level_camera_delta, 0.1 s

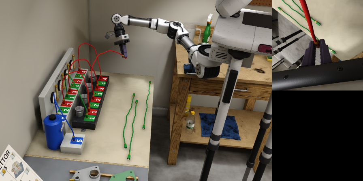R -26 859 1696, 25 86 -44, -51 50 70, 12. Base. Camera 1087, 3 55 84, 100 -5 0

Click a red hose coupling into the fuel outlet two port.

R458475510488506512488 B500500500
